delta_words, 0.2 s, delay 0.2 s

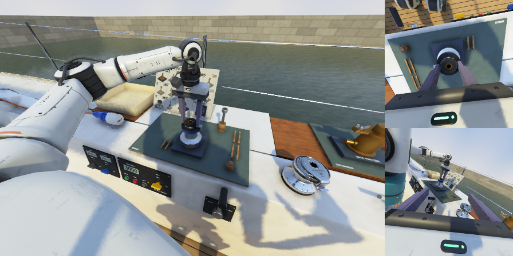R 355 219 -90, -47 7 88, 86 -21 47, 128. L -7 334 441, 0 100 0, -94 0 34, 56. Base. Head 33 40. Camera 494, 0 65 76, 100 0 0

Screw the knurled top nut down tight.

R right 0 L up 1 ccw 50 E499500
